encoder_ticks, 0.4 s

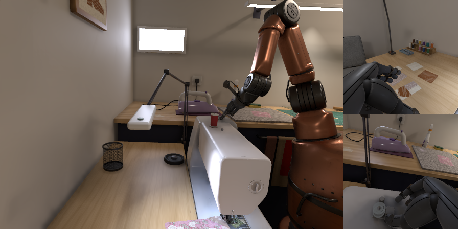R joints -8 6 -30 144 106 -69 28, 208 -431 984, 22 -53 -82, -93 -37 -1, 17, tips 12 16 104, 13 53 104, 5 37 61, -8 34 54. L joints -3 35 5 132 8 -45 29, 516 54 954, 41 -61 -68, -87 -48 -9, 81, tips 13 10 103, 18 -89 104, 3 -89 105, -11 -90 102. Torso joints 98. Camera 972 -2 1171, -70 -68 -22, -70 71 4
1960,2115,1712,3689,3259,1261,2364,17,12,16,104,13,53,104,5,37,61,-8,34,54,2018,2446,2100,3550,2139,1531,2373,81,13,10,103,18,-89,104,3,-89,105,-11,-90,102,98

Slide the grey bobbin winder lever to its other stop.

1920,2041,1746,3682,3315,1169,2316,42,12,2,104,13,77,106,5,37,62,-8,34,55,2018,2445,2100,3551,2139,1530,2374,81,13,10,103,18,-89,104,3,-89,105,-11,-90,102,98
